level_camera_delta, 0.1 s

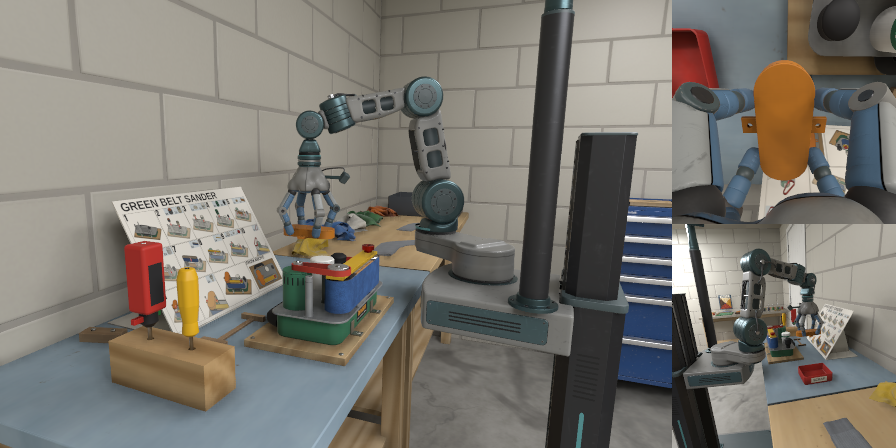R -69 200 1125, -1 100 0, -91 -1 -41, 80, tips 0 -49 157, 50 0 157, 0 50 157, -50 0 157. Base. Camera 370, 0 17 99, 100 -1 0

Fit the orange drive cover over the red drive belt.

R516494436499500499485t500508499i487500497m500487497r513500497 B500500500
